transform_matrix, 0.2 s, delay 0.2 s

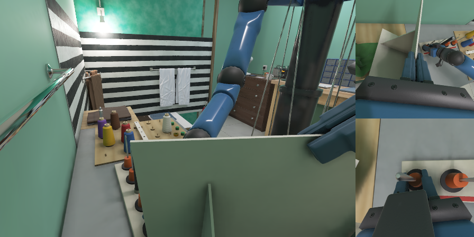R 730 -130 44, 60 -13 -79, -21 -98 0, 31. L 710 133 353, 41 -60 -69, -70 -69 18, 7. Base. Camera 937 132 443, -70 -62 -36, -67 74 2
right matrix: 0.773 -0.211 0.599 0.730 -0.167 -0.978 -0.129 -0.130 0.613 -0.001 -0.790 0.044; gripper: 0.031
left matrix: 0.582 -0.702 0.411 0.710 -0.406 -0.688 -0.601 0.133 0.704 0.183 -0.686 0.353; gripper: 0.007
base: 0.000 0.000 0.000

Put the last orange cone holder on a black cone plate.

right matrix: 0.773 -0.211 0.598 0.730 -0.167 -0.978 -0.129 -0.130 0.612 0.000 -0.791 0.044; gripper: 0.044
left matrix: 0.582 -0.702 0.411 0.710 -0.406 -0.688 -0.601 0.133 0.704 0.183 -0.686 0.354; gripper: 0.000
